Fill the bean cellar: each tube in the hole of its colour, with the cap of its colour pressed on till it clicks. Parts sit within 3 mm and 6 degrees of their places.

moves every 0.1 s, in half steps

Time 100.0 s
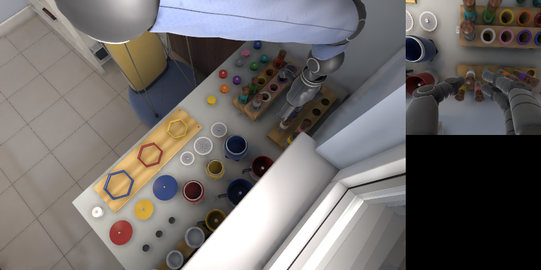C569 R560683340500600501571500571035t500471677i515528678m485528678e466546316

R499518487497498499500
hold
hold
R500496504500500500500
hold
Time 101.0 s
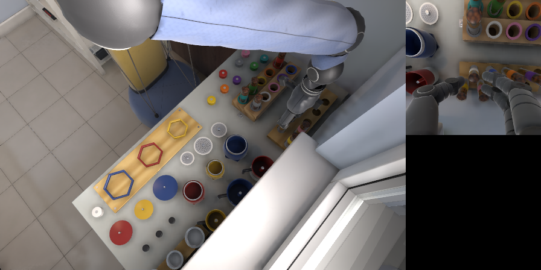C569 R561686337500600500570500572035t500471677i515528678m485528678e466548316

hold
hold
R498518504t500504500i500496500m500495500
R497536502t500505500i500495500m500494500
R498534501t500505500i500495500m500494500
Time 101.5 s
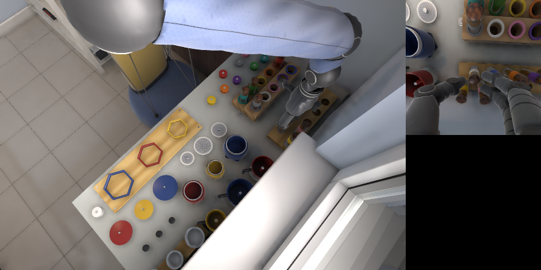C569 R561690337500600500570500571029t500474677i515525678m485525678e467551316

R501516502t500505500i500495500m500494500
R499504503t500505500i500495500m500494500
Rt500505500i500495500m500494500
R499498503t500503499i500498499m500497499
Rt500508497i500495498m500494497
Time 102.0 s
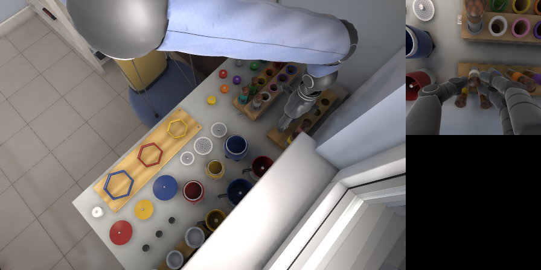C569 R561692337500600500570500571020t500478677i515521679m485519679e467553316

Rt500513494i500491496m500490495
R499494503t500514494i500490496
R499480503i500489496m500489496e502488503
R499460503
R498442508500502500500
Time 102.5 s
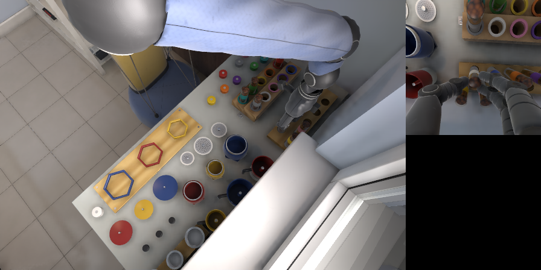C569 R561689337500600500570500571018t500479676i515520678m485519678e466550316

R495436515500506500500
R485450533501516502500
R476470554501528502500e493492497
R473486563500534500500
R473488563498534501500
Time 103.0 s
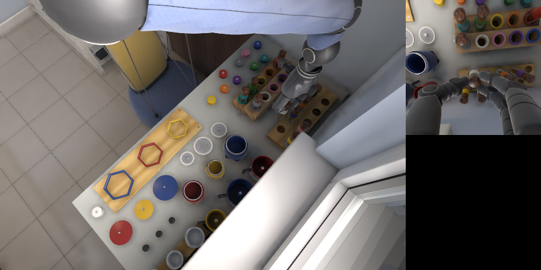C569 R556678347501600500582500557018t500479676i515520678m485519678e463544314

R471492564500532500500
R471494564500532500500
R470496562501534502500e502512499
R474494562501532502500e507510503
R476496554500528500500e505512501
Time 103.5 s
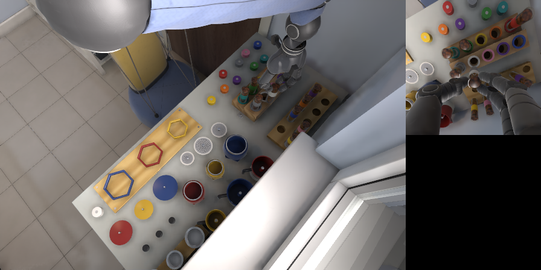C569 R548677364500600500596500528018t500479676i515520678m485519678e463547314

R481498542500522500500
R491498524
R496498509501502502500
R499498503
hold
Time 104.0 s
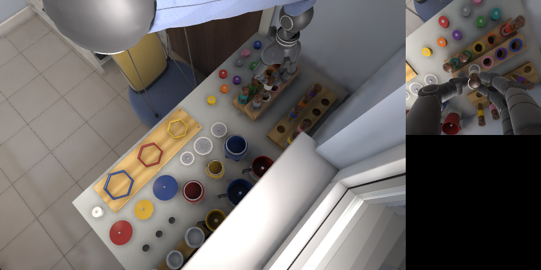C569 R546677369500600500598500518018t500479676i515520678m485519678e463548314

hold
R502504499
R506514494
R505522497
R503526501
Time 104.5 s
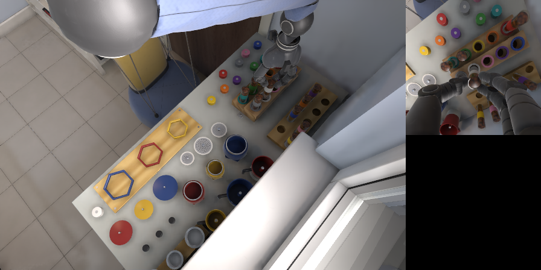C569 R547680368500600500598500519018t500479676i515520678m485519678e464550314

R499530503
R496532505
R497522507e502514499
R499510505
hold
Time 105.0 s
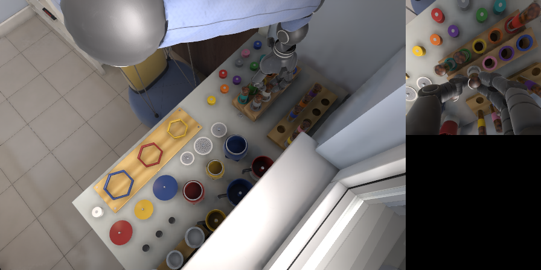C569 R547687368500600500598500519018t500480676i515520678m485519678e465554314

hold
hold
Rt500506498i500494498m500494498
Rt500499500i500499500m500499500
Rt500499500i500502500m500502500
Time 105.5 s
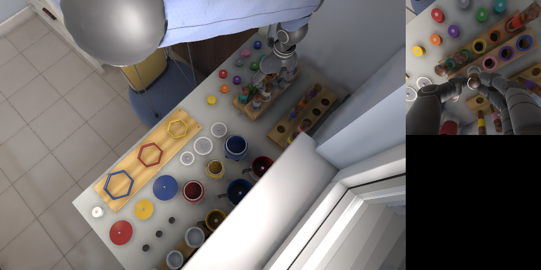C569 R546687368500600500598500519020t500478676i515521678m485519678e465554314

Rt500498500i500503500m500503500
Rt500497500i500504500m500504500
R499496503t500494500i500506500m500507500
R499476503
R501454502
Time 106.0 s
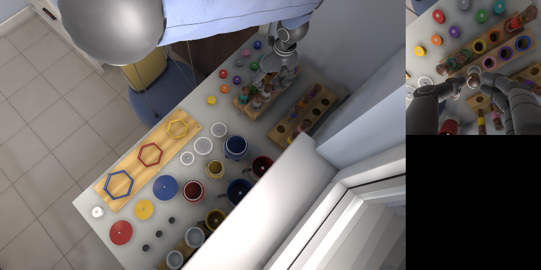C569 R547684368500600500598500519033t500472676i515527678m485527678e465554314

R503432498
R510424489t500499500e488456500
R532440464500496500500e496462505
R555464439500490500500e508482509
R565486426500488500500e517496513
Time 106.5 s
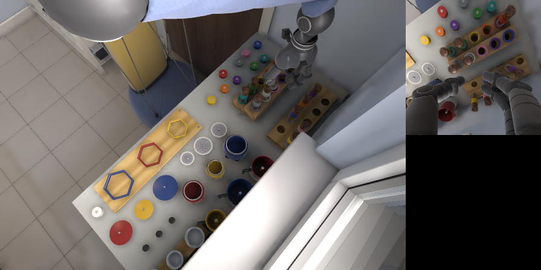C569 R555670358500600500597500524035t500470676i515528678m485528678e463544315

R568502422500490500500e527506519
R568514422500490500500e530516519
R565524426499490498500e538524524
R559540432497490499500
R553552440497490499500
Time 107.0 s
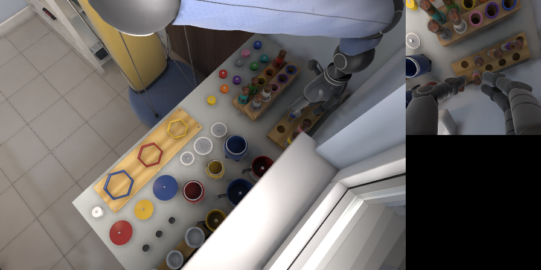C569 R573678337499600501594501533035t500470676i515528678m485528678e472548321

R536554462
R516546484498498497500
R505524497
hold
hold
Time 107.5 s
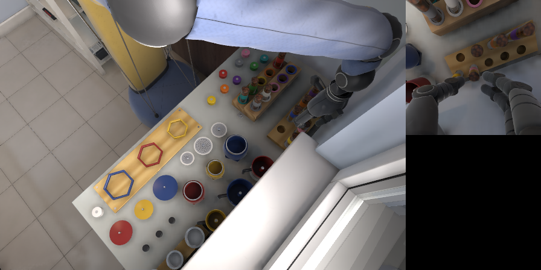C569 R577686332500600501594500534035t500470676i515528678m485528678e476555323

hold
R496518505t500504500i500496500m500496500
R494536506i500495500m500495500
R496532505t500504500m500495500
R498518504t500504500i500495500m500495500
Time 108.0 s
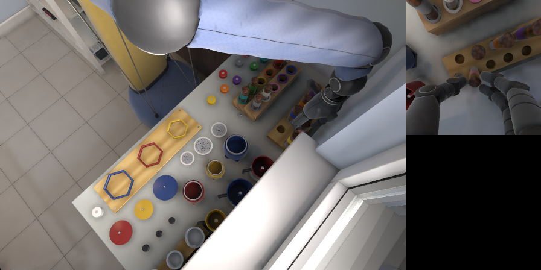C569 R576692333500600500594500534026t500475676i515524678m485523678e476559323

Rt500504500i500495500m500495500e510504508
Rt500504500i500495500m500495500
Rt500499500i500495500m500499500
Rt500503499i500498499m500498499
Rt500508497i500495498m500494498
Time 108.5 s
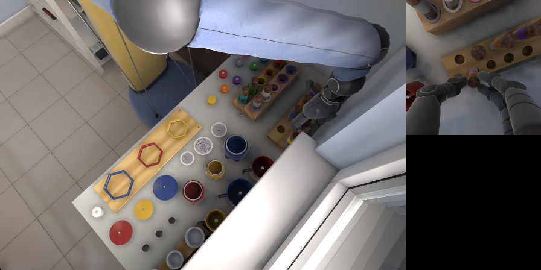C569 R576693333500600500594500534021t500476677i515519678m485520678e476559323

R499494503t500513495i500493497m500492497
R499476503t500510497i500494498m500493498
R499450503i500493498
R499420503498500501500m500492497e499454505
R499400505t500509497e494440506
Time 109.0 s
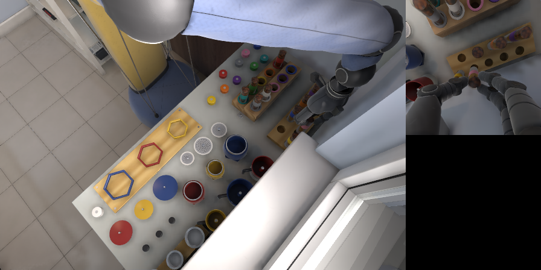C569 R576680333500600500594500535019t500478676i515519678m485519678e475553322

R495392515t500510496i500492497e490440503
R489402528500502500500t500511496m500491497e487446501
R477426556500506500500t500512496i500490497m500490497
R466454583501510502500
R458482597501510502500
